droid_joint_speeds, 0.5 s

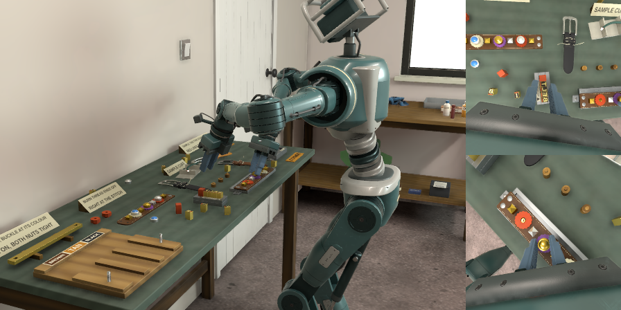R joints 84 24 -111 123 -127 56 52, 340 20 41, 20 36 -91, 85 -53 -2, 23. L joints 90 82 -101 133 -115 63 43, 399 289 124, 42 -11 -90, -25 -97 0, 23. Torso joints 404. Base. Camera -356 1813 632, 39 -88 -27, -92 -40 0

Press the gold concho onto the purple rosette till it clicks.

[-0.06, -0.01, -0.03, -0.05, -0.06, -0.03, -0.01, 1.00, 0.00, 0.00, 0.00, -0.01, 0.00, 0.00, 0.00, 0.80, 0.000, 0.000, 0.000, 0.000]
